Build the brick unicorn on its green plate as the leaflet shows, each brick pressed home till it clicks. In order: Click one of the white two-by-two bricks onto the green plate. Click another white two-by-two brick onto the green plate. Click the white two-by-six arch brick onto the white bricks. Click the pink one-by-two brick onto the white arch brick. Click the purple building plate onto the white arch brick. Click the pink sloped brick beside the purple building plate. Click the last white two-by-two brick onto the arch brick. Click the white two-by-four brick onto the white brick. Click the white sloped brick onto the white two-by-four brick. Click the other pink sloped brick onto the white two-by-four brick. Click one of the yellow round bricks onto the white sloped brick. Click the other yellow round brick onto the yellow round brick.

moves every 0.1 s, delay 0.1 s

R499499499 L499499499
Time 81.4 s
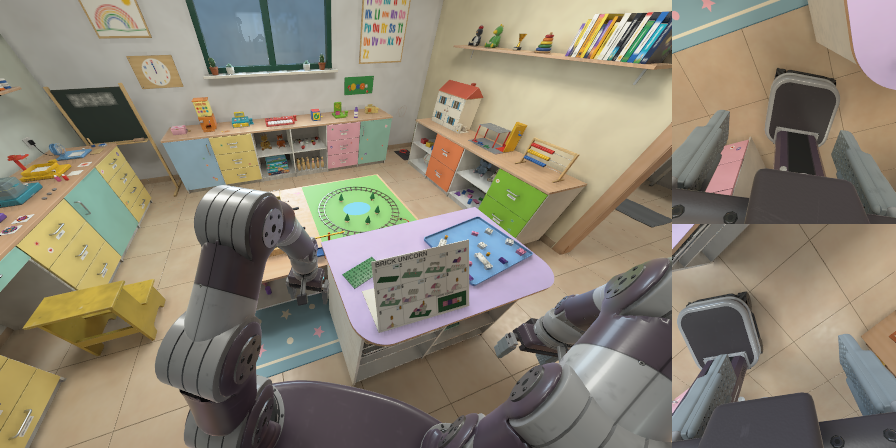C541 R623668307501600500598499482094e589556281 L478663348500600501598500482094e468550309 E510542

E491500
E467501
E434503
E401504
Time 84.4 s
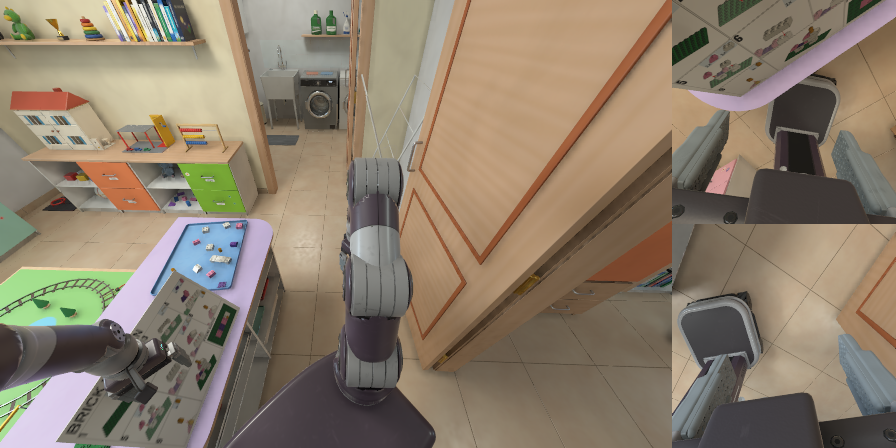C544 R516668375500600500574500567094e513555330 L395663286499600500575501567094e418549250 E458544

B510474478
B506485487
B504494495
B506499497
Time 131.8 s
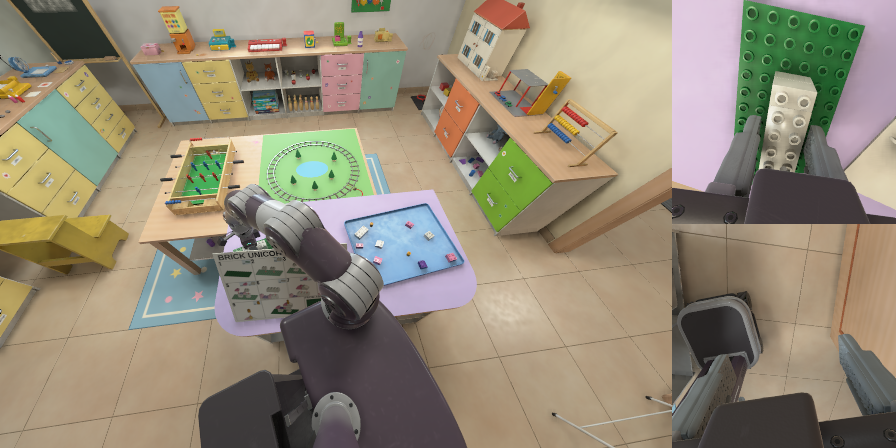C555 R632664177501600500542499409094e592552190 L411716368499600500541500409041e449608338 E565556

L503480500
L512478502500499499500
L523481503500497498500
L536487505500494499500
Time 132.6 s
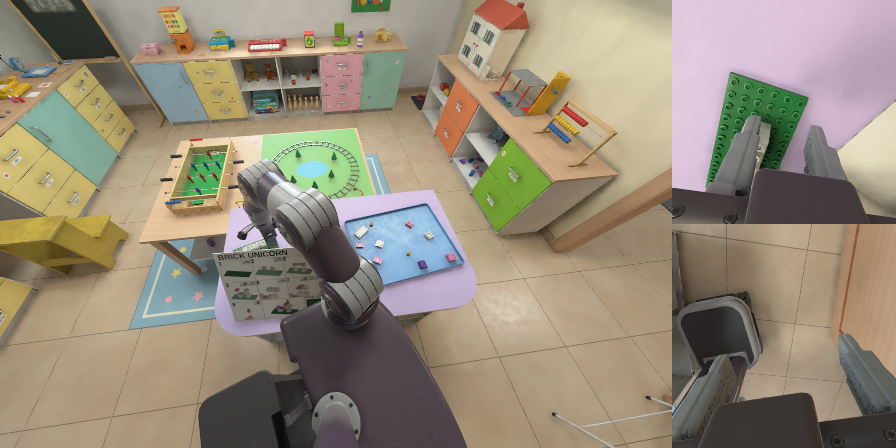C555 R632664177501600500542499409094e591552190 L435706372500600500557501418041e459592342 E565556

L553501508499484500500
L553501508499484499500
L553502507500484499500
L552502508501483499500
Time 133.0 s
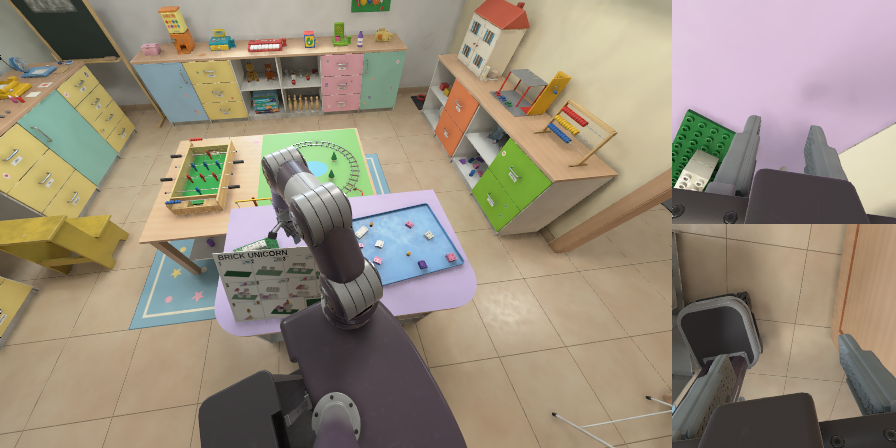C555 R632664177501600500542499409094e591552190 L457707375499600500575501433041e472588347 E565556

L552501508500483499500
L552501507500484499500
L553501508500484500500
L553501507500484500500
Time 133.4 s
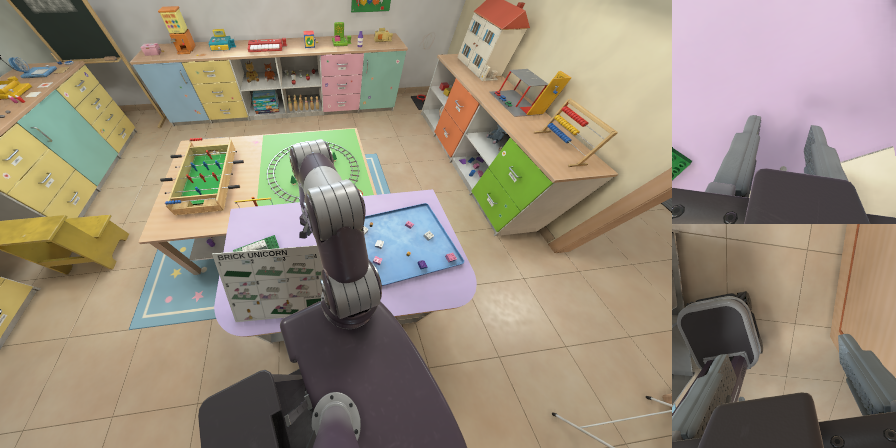C555 R632664177501600500542499409094e591552190 L480707379499600500589501454041e486587352 E565556

L553502505500484499500
L552502501500484499500
L552502497500484499500
L551501490500484499500
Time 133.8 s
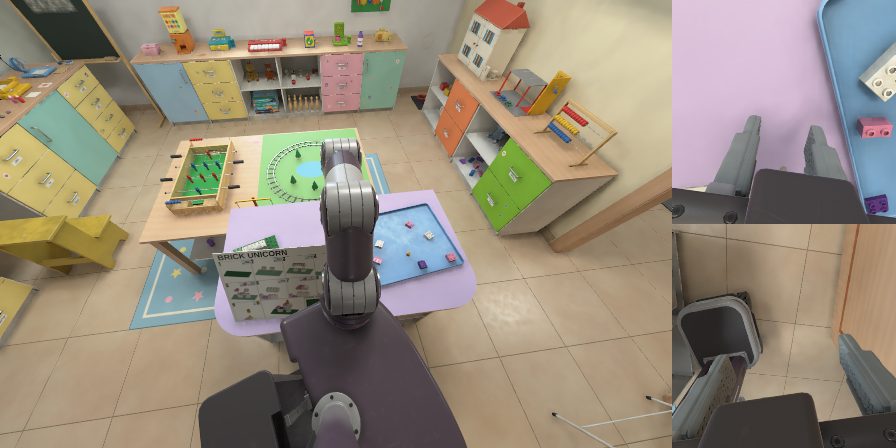C555 R632664177501600499542499409094e591552190 L503708380499600500597501476041e502587355 E565556

L549502485500485499500
L543504484501489499500
L535508485500493499500
L521512490
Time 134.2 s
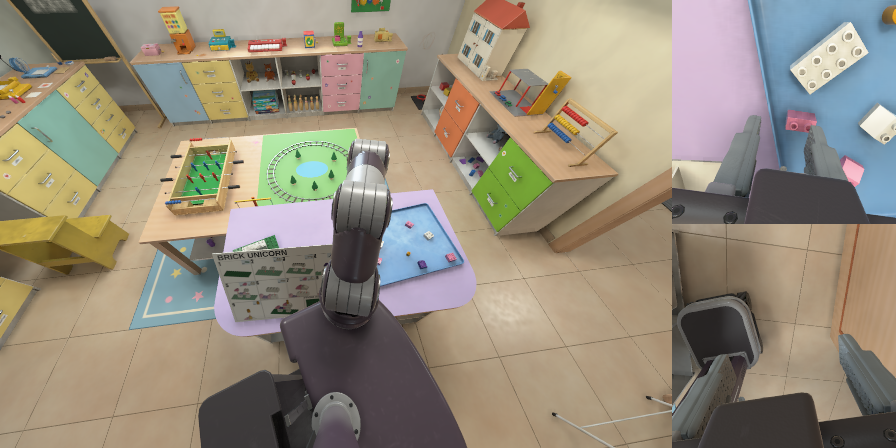C555 R631664177501600500542499409094e591552190 L523710374499600500600501495041e517587354 E565556

L508514496500499499500
L501509499
L500503500
hold
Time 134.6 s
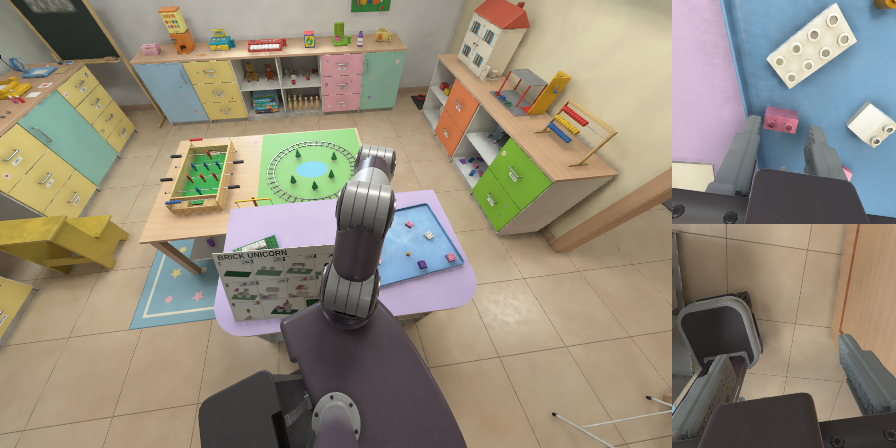C555 R631664177501600500542499409094e591552190 L526715373500600500600500497041e522591354 E565556

hold
L498503500
L496508500500499500500
L497509500
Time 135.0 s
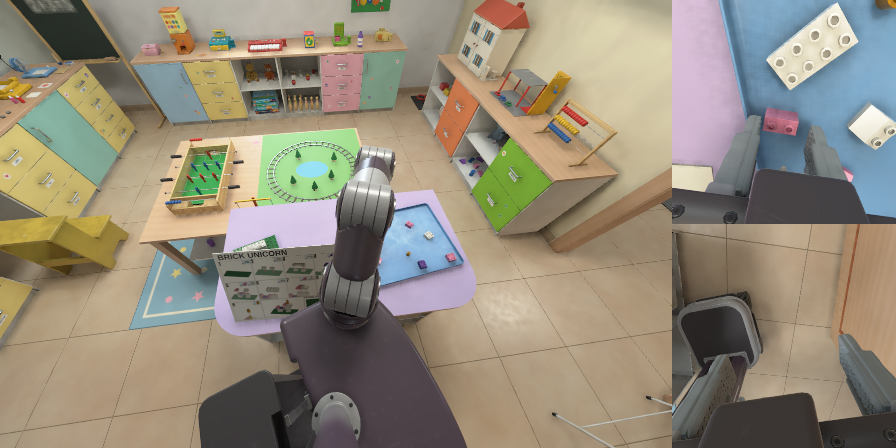C555 R631664177500600500542499409094e591552190 L526716373500600500600500497041e522592354 E565556

L499507500
L500503500
L501500500
L503499499
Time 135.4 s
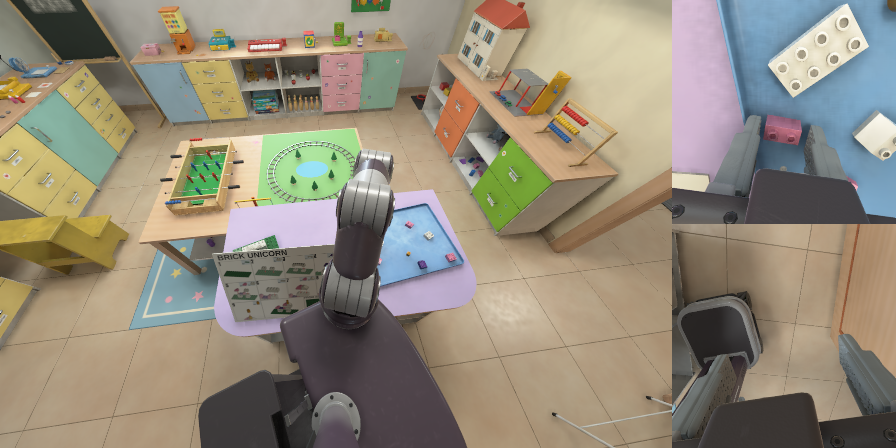C555 R632664177501600500542499409094e591552190 L526719373500600500600500498041e522595355 E565556

L504499499
L504499499
L504499500
L503499500
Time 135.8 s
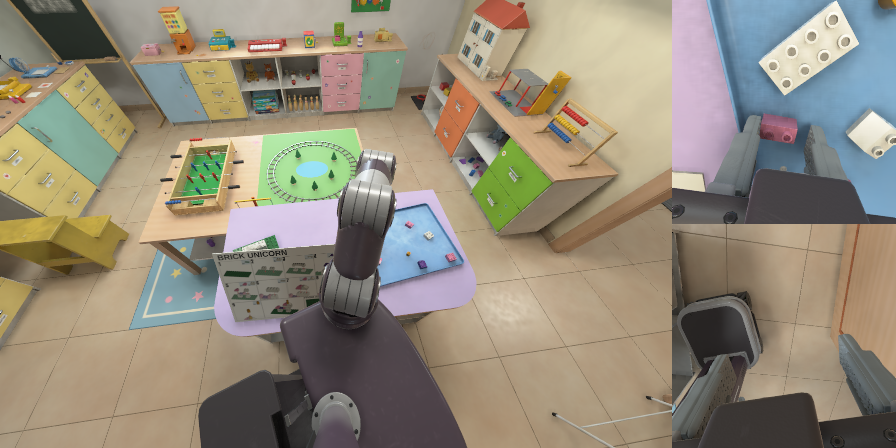C555 R631664177501600500542499409094e591552190 L528718373500600500600500498041e523595355 E565556

L501500499
L499502499
L499504499
L499505500
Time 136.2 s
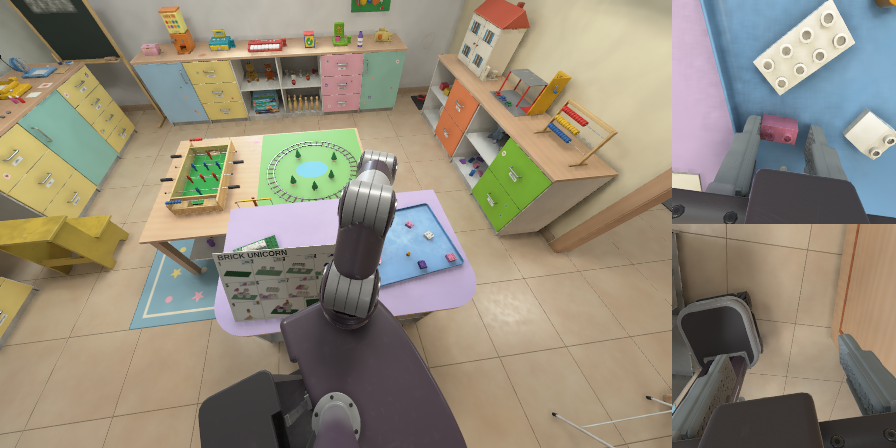C555 R631664177501600500542499409094e591552190 L528719373500600500600500498041e524595355 E565556

L499504500
hold
hold
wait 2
L500499500500500499460
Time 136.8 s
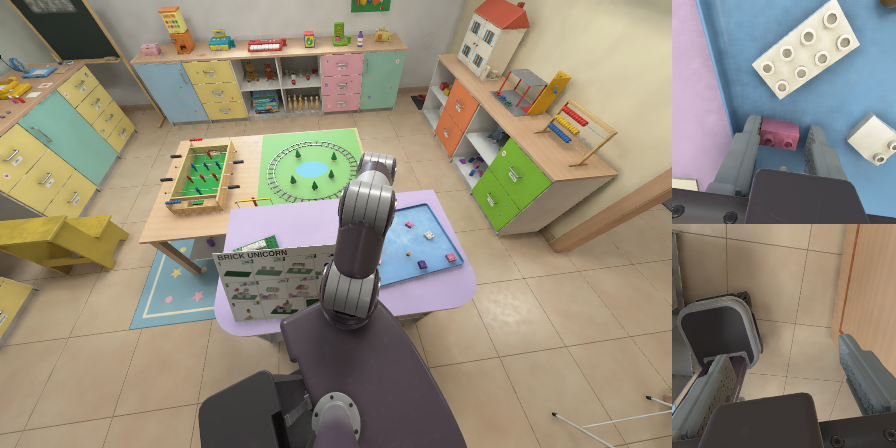C555 R631664177501600500542499409094e591552190 L528721373500600500600500498041e524597355 E565556

hold
hold
L499500499
L499498499
L499489499
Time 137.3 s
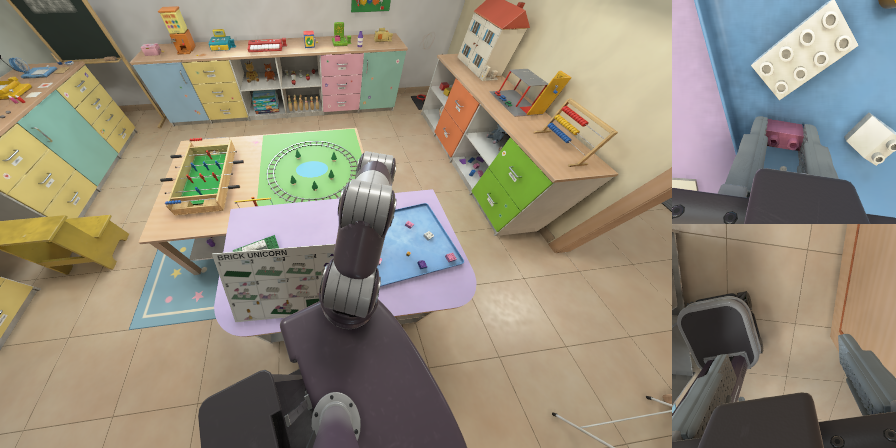C555 R631664177501600500542499409094e591552190 L529721373501600500600499498030e523597355 E565556

L498479500
L491475504
L481477507500502500500
L468483512500506500500
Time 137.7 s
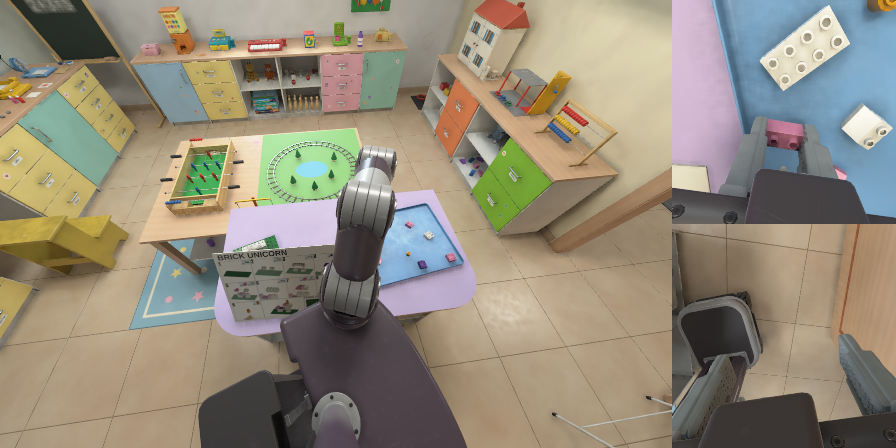C555 R631664177500600500542499409094e591552190 L527714374501600500600499498030e521590354 E565556

L457490515500511501500
L450494514500514501500
L447495510500515501500
L446496504500516500500
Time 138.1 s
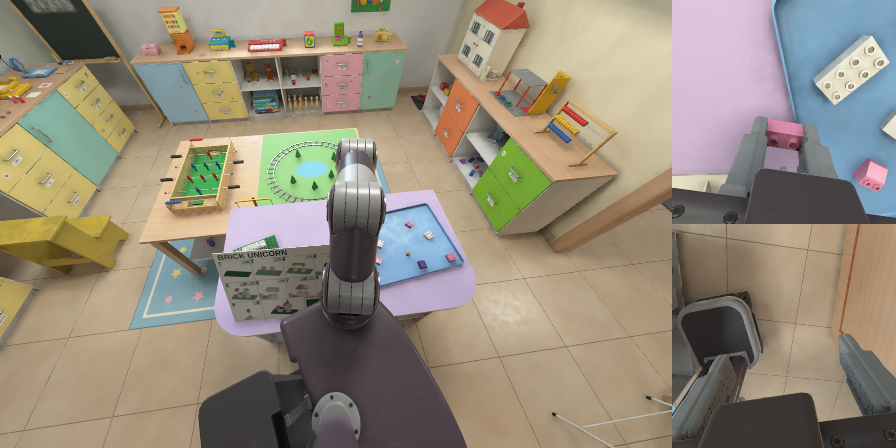C555 R632664177500600500542500409094e591552190 L510708379501600500599499483030e509586355 E565556

L446496499500517500500
L447496495500517501500
L447496493500516501500
L447497492500516501500
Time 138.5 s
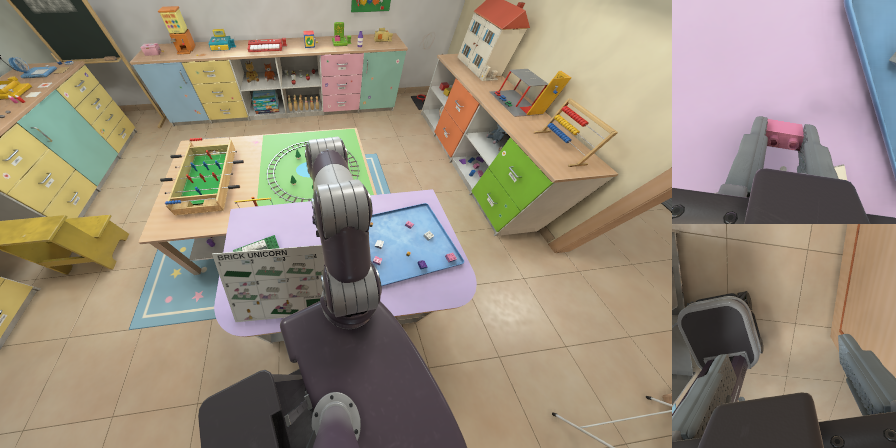C555 R632664177501600500542500409094e591552190 L487707380501600500591499460030e492586354 E565556

L446497491500517501500
L446497491500517501500
L447497491500516501500
L447496492500516501500
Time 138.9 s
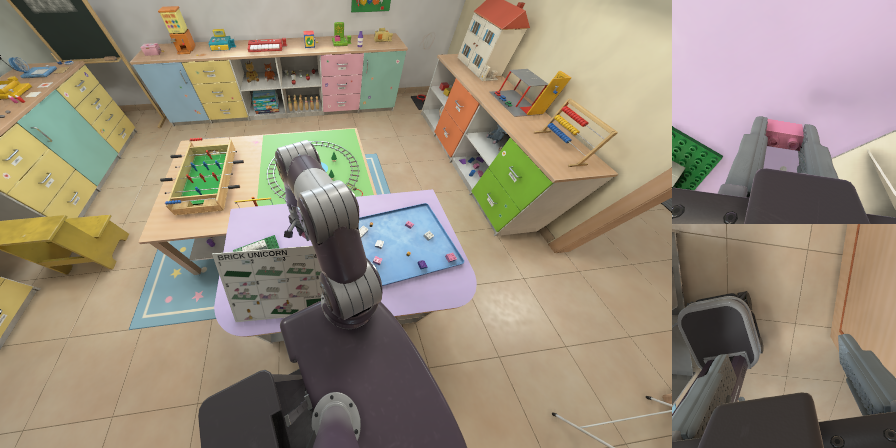C555 R632664177501600500542500409094e591552190 L464705377501600500579499438030e477586349 E565556

L447497492500517501500
L446497492500517501500
L446497492501516501500
L447497492501516501500
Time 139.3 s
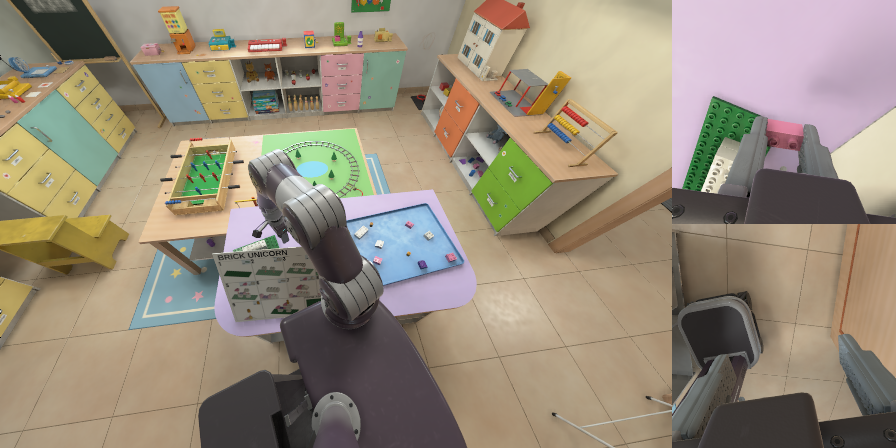C555 R632664177501600500542500409094e591552190 L441704373501600500561499421030e464589344 E565556

L448498492500515501500
L454501492500511501500
L463505494500507501500
L478510497
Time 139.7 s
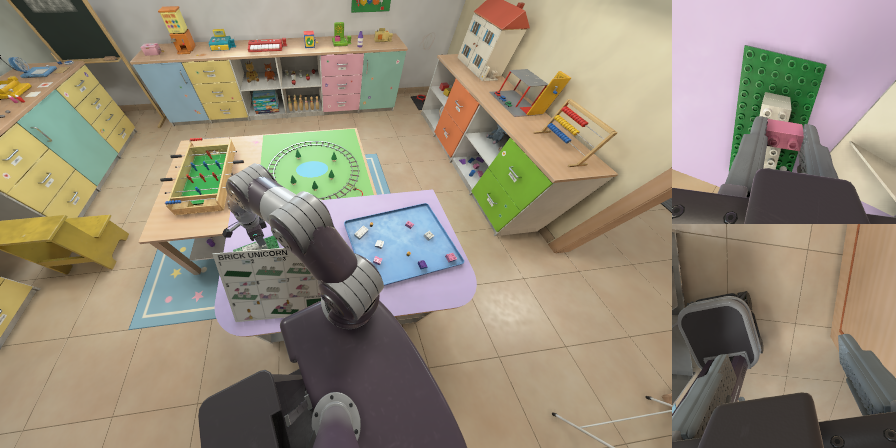C555 R632664177501600500542500409094e592552190 L419703370501600500543499410030e453595339 E565556

L491513499
L498509499
hold
hold
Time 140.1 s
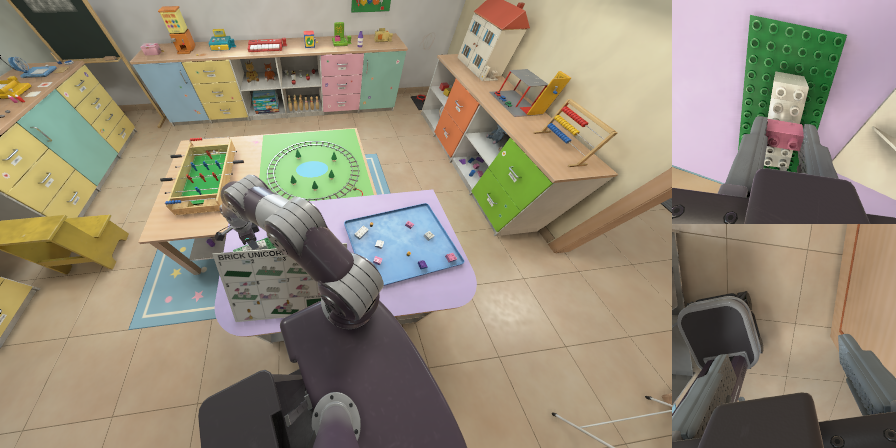C555 R632664177501600500542499409094e592552190 L413708369501600500541500409030e450601338 E565556

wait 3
L501499500
hold
hold
L501499500
hold
hold
L501500499
L501502499
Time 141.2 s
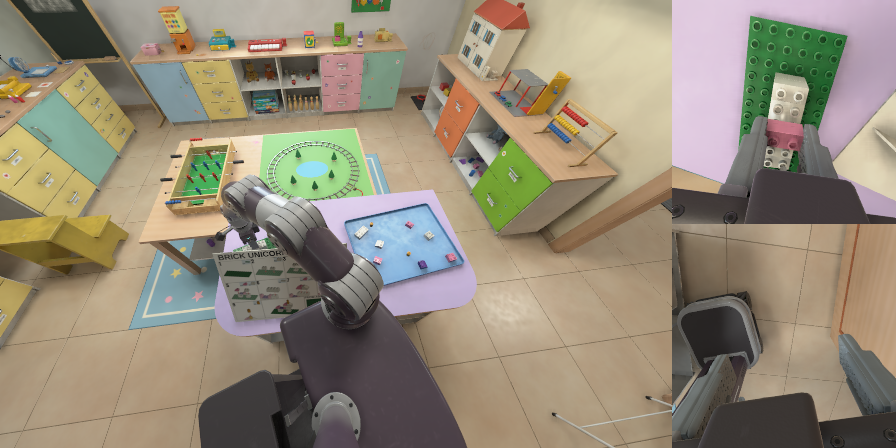C555 R632664177501600500542499409094e592552190 L413708369500600500541500409030e450601338 E565556

L501504500
L500505500
L500507500
L501510499
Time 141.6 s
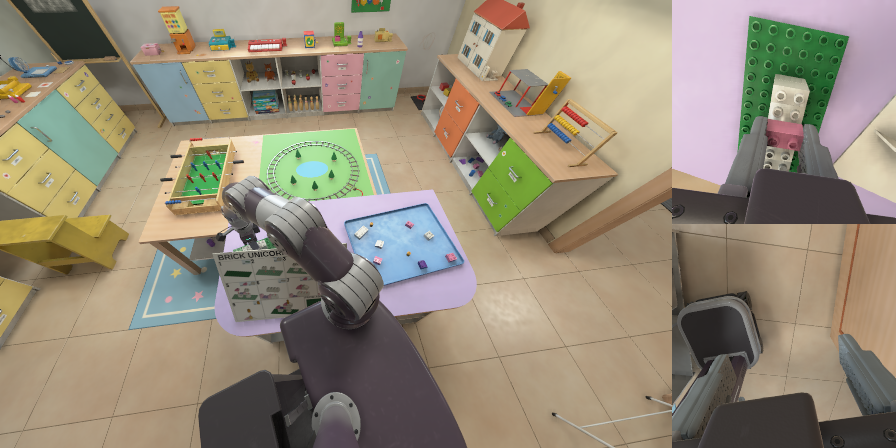C555 R632664177501600500542499409094e591552190 L413709369500600500541500409030e450602339 E565556

L501511499
hold
L501508499
L501505499
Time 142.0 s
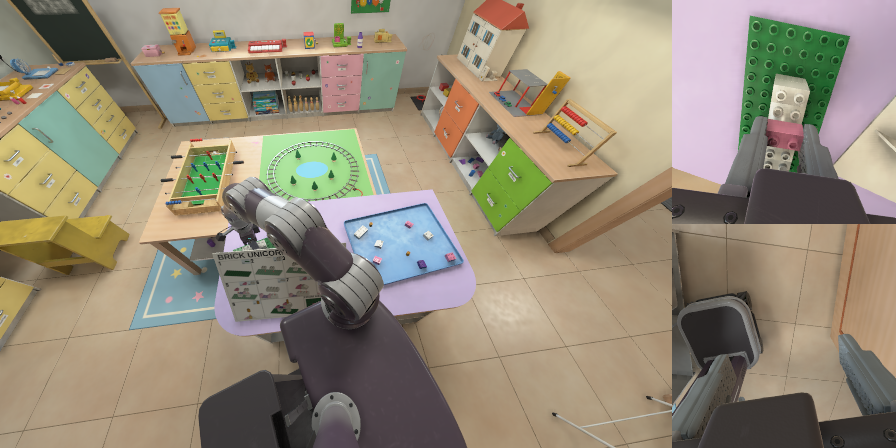C555 R631665177500600500542500409094e591552191 L412709370500600500541500409030e449603340 E565556

hold
hold
hold
L501500499
L501497499
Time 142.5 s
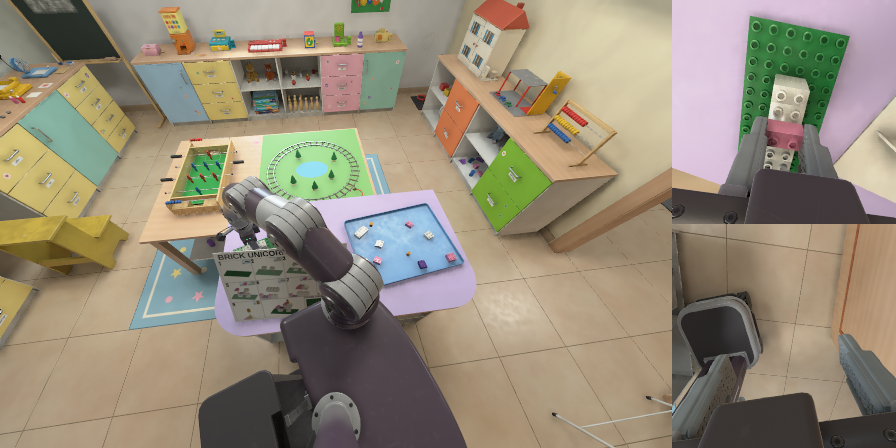C555 R632664177501600500542500409094e591552190 L413709370500600500541500409030e449602339 E565556

hold
L500498499
L500501499
L500504500
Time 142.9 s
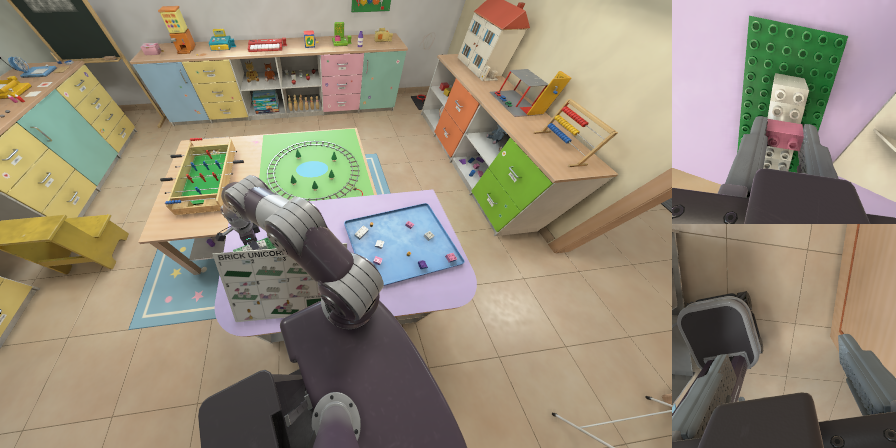C555 R632664177501600500542499409094e592552190 L413709369500600500541500409030e450602338 E565556

L500507500
L501509499
L501507499
hold
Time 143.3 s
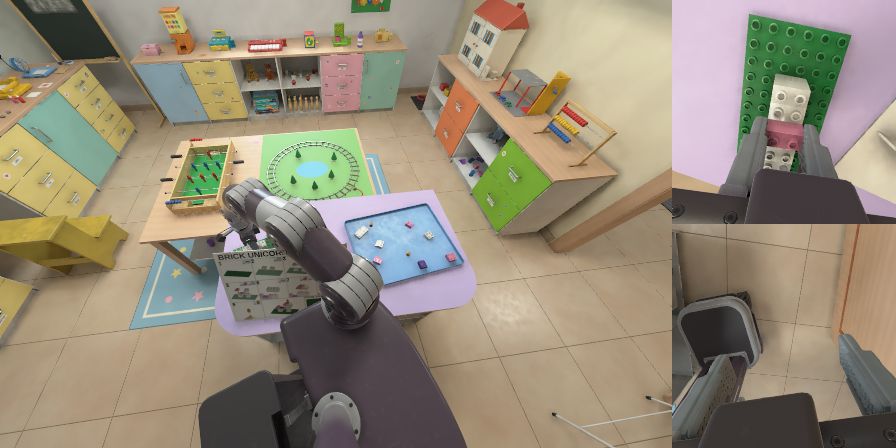C555 R632664177501600500542500409094e591552190 L413710369500600500541500409030e449603339 E565556

L501504499
L501501499
L501500499
hold
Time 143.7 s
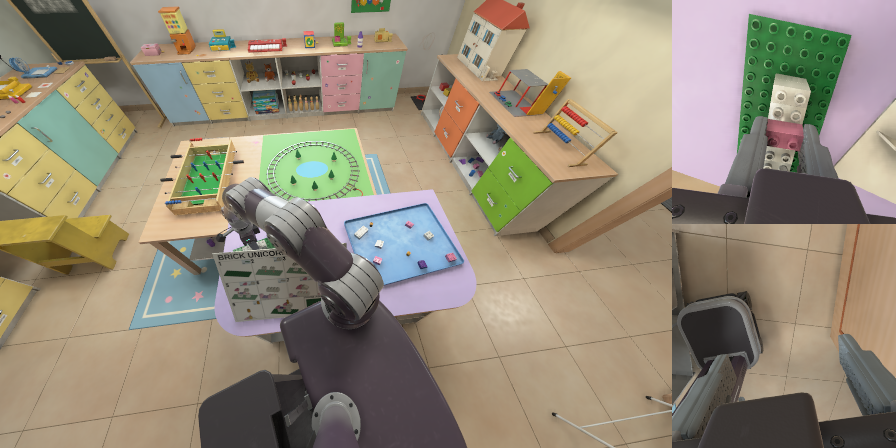C555 R632664177501600500542499409094e591552190 L413710369500600500541500409030e449603339 E565556

hold
L501500499500500500515
hold
hold
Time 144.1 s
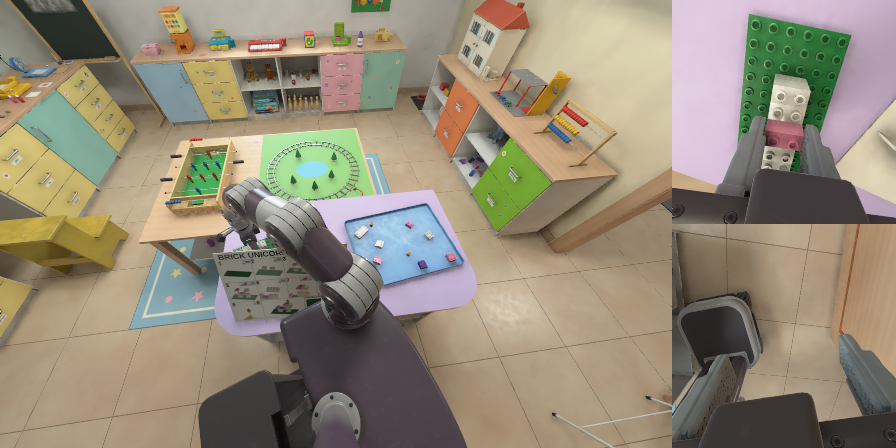C555 R632664177501600500542499409094e591552190 L413710369500600500541500409045e449603338 E565556

L501499500
L501497500
L501489500
L503480500
L511478502500499500500
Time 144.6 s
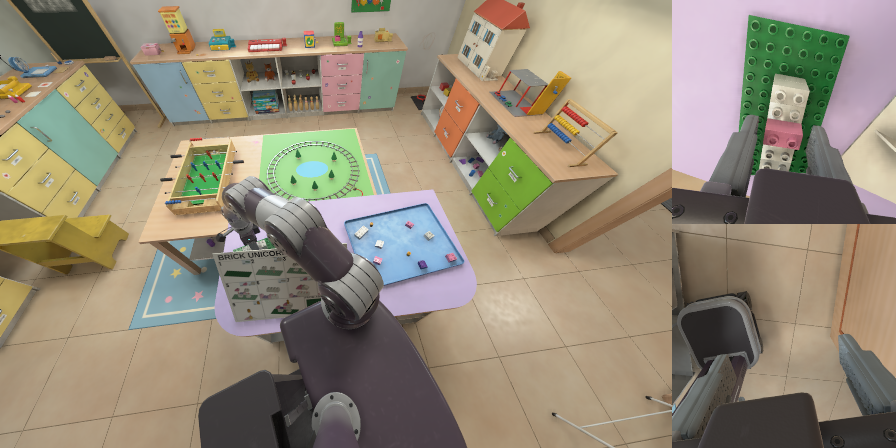C555 R632664177501600500542499409094e592552190 L413709369500600500541500409045e450601338 E565556

L523481504500497500500
L537488506500490500500
L547495509499483500500
L551499510499476500500
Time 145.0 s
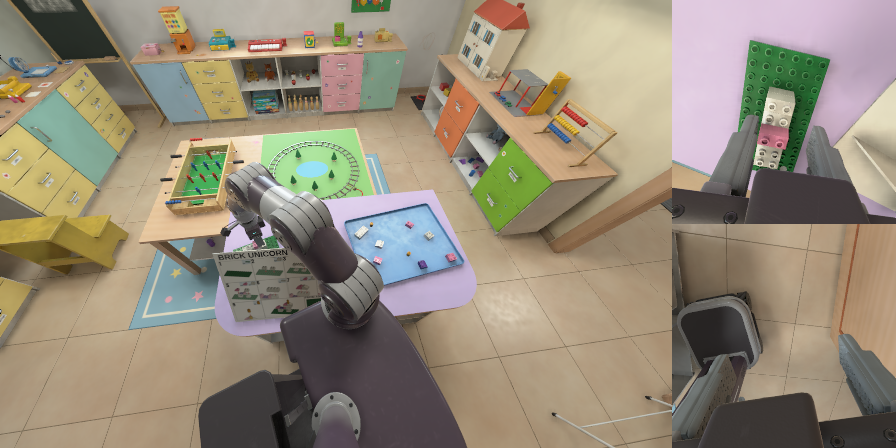C555 R632664177501600500542499409094e592552190 L423701371499600501547501412045e456591340 E565556

L553501510500471500500
L553502509500468500500
L553502509499467500500
Re501500500 L552502509500467500500e532497510
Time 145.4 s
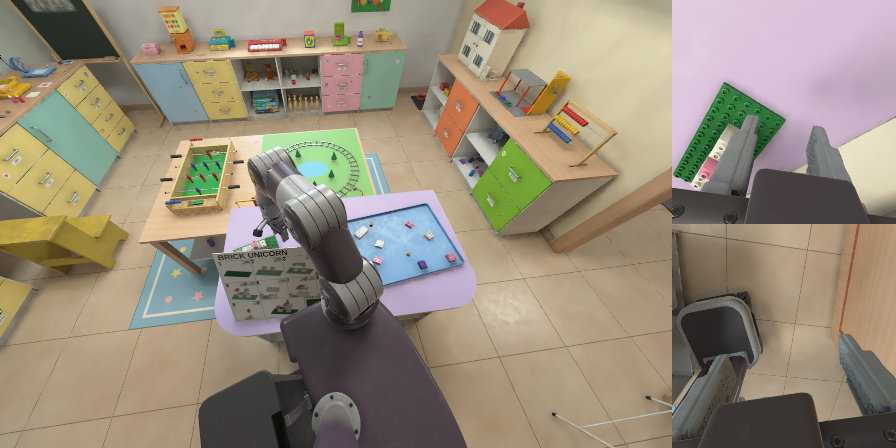C555 R632664177501600500542499409094e591552190 L445702375499600500579501438045e467586345 E565556

L552503509500467501500
L552503509500468501500
L553503510501468500500
L553502510501467500500
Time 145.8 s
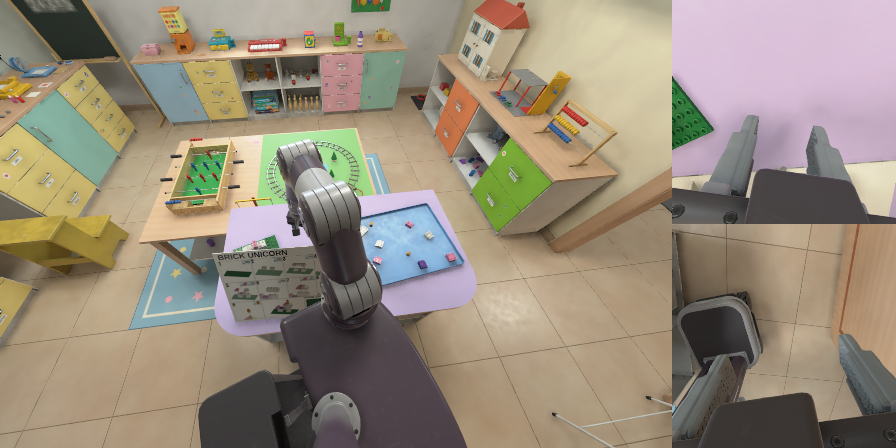C555 R632664177501600500542499409094e591552190 L467703379497600499598503483045e482585350 E565556

L552503509501467500500
L552503510501468500500
L552503510502468499500
L551502508502468499500
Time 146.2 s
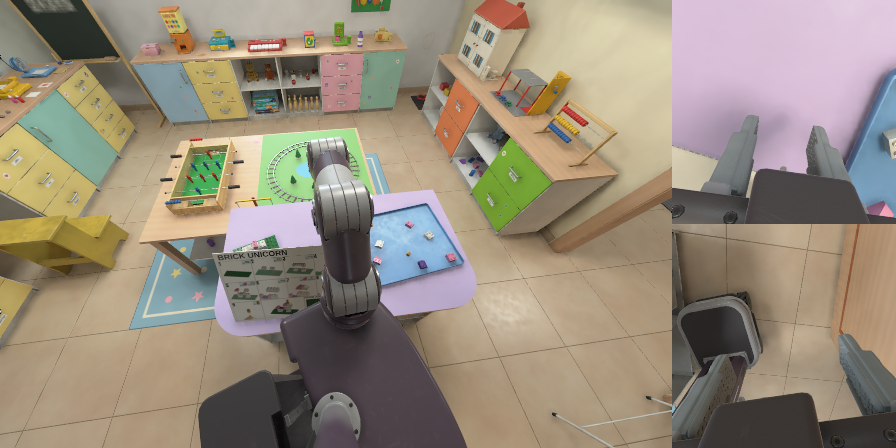C555 R632664177501600500542499409094e591552190 L490704384496600499595504531045e497585353 E565556

L548502506501470499500
L544503499501472499500
L540503491502474500500
L533502481502475500500
